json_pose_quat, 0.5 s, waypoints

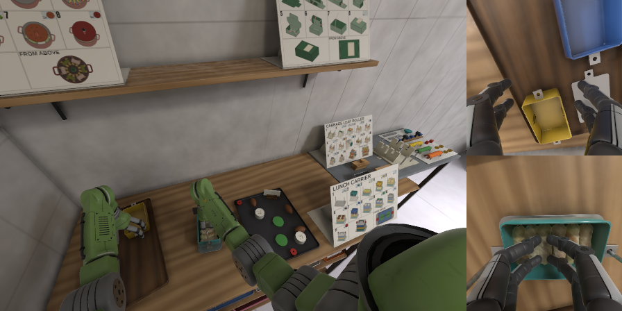R 562 -51 895, 0 0 -100, -99 14 0, 7, tips 18 -11 147, 18 11 147, -18 11 147, -18 -11 146. L 592 287 950, 0 0 -100, 16 99 0, 106, tips 18 62 147, 18 -61 147, -18 -61 147, -18 61 147. Base. Camera 116 -26 1688, 72 -25 -65, -32 -95 0
{"right": {"position": [0.562, -0.051, 0.895], "rotation": [0.002, 0.656, -0.754, -0.001], "gripper": 0.007, "thumb": [0.018, -0.011, 0.147], "index": [0.018, 0.011, 0.147], "middle": [-0.018, 0.011, 0.147], "ring": [-0.018, -0.011, 0.146]}, "left": {"position": [0.592, 0.287, 0.950], "rotation": [0.001, -0.078, -0.997, 0.000], "gripper": 0.106, "thumb": [0.018, 0.062, 0.147], "index": [0.018, -0.061, 0.147], "middle": [-0.018, -0.061, 0.147], "ring": [-0.018, 0.061, 0.147]}, "base": [0.000, 0.000, 0.000]}

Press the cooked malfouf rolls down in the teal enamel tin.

{"right": {"position": [0.562, -0.050, 0.892], "rotation": [0.000, 0.656, -0.754, 0.001], "ring": [-0.018, -0.012, 0.146]}, "left": {"position": [0.591, 0.287, 0.951]}}
